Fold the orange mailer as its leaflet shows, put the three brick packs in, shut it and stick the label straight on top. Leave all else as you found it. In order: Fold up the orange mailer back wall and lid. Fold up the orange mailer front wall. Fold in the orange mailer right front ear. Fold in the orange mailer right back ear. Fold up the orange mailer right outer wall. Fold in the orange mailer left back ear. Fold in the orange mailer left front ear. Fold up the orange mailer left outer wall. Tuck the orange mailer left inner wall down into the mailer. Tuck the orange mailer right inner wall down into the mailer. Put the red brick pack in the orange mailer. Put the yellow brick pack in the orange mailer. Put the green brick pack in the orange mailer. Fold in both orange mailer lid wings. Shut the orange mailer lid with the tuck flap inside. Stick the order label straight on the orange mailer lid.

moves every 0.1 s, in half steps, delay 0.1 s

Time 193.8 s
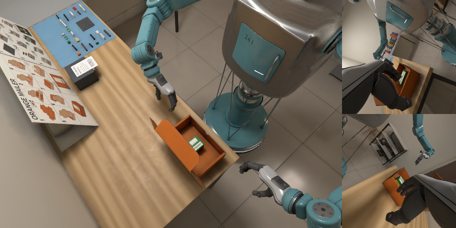C563 R485694366493597475573488433061t515509624i521584625m504584625e484653461 L560683280458591505536522409060t515491624i521416626m504415625e645643290

R450482571492492502500
R450480571490492502500
R450478571490492500500
R450476571490490500500
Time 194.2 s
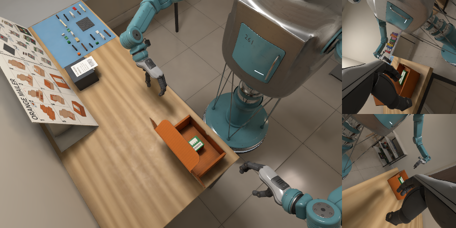C563 R474690381494594468577484438061t515509624i521584625m504584625e485650473 L560683280458591505536522409060t515491624i521416626m504415625e645643290

R450474569490490500500
R448472566490492502500
R448470564490492502500e501474528
R452470561492492502500
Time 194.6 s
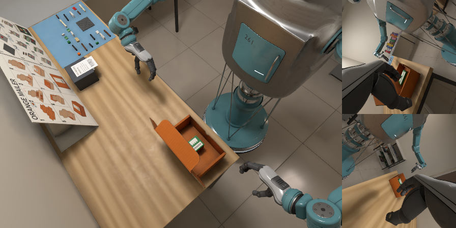C563 R463684395496591459581479445061t515509624i521584625m504584625e486645481 L560683280458591505536522409060t515491624i521416626m504415625e645643290

R471480537496496500500
hold
R500500500
hold
